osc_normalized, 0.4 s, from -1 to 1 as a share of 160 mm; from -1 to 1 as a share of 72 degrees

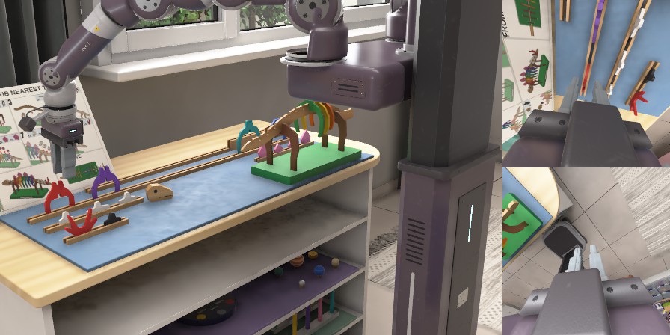R 145 -439 1009, 0 0 -100, -47 -88 0, 16. L 528 496 845, 10 0 -99, -99 0 -10, 29. Base. Camera -695 1147 1280, 66 -68 -31, -72 -69 -2

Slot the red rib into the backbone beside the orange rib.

[0.000, 0.000, 0.000, 0.000, 0.000, 0.000, 0.65, -0.018, -0.014, -0.126, 0.001, -0.005, 0.000, 0.38, 0.000, 0.000, 0.000]
